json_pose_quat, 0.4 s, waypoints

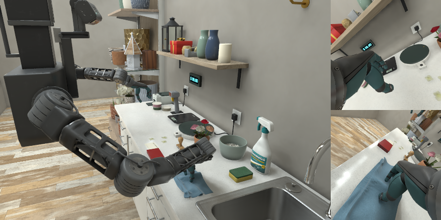R 561 -193 926, 1 0 -100, 0 100 0, 26, tips 15 17 125, 15 73 126, 6 43 75, -10 40 66. L 522 380 1155, 26 5 -96, -95 -18 -26, 52, tips 15 -13 124, 21 -80 126, 4 -80 126, -13 -81 121. Base. Camera 134 -1006 1571, 34 88 -33, 93 -36 0
{"right": {"position": [0.561, -0.193, 0.926], "rotation": [0.003, 0.000, 1.000, -0.001], "gripper": 0.026, "thumb": [0.015, 0.017, 0.125], "index": [0.015, 0.073, 0.126], "middle": [0.006, 0.043, 0.075], "ring": [-0.010, 0.040, 0.066]}, "left": {"position": [0.522, 0.380, 1.155], "rotation": [0.102, -0.762, 0.634, -0.086], "gripper": 0.052, "thumb": [0.015, -0.013, 0.124], "index": [0.021, -0.080, 0.126], "middle": [0.004, -0.080, 0.126], "ring": [-0.013, -0.081, 0.121]}, "base": [0.000, 0.000, 0.000]}

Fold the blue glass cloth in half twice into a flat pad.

{"right": {"position": [0.559, -0.192, 0.922], "rotation": [0.001, 0.002, 1.000, 0.000], "gripper": 0.005, "thumb": [0.015, 0.024, 0.125], "index": [0.015, 0.063, 0.126], "ring": [-0.010, 0.040, 0.065]}, "left": {"position": [0.521, 0.380, 1.154], "middle": [0.004, -0.081, 0.125]}, "base": [0.000, 0.001, 0.000]}
